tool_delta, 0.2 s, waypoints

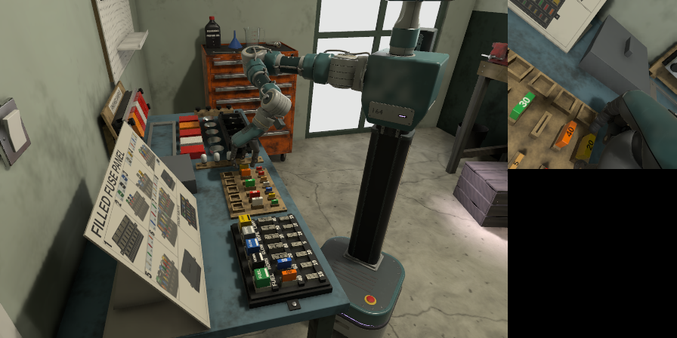R -32 511 899, -1 100 0, -97 -1 -22, 23, tips 15 21 124, 15 74 125, 6 43 74, -10 40 66, -21 40 59. Camera 556, 0 51 86, 100 0 0

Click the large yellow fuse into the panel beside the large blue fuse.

R500501500500500500499t500502500i500497500m500500499r500500500l500500500
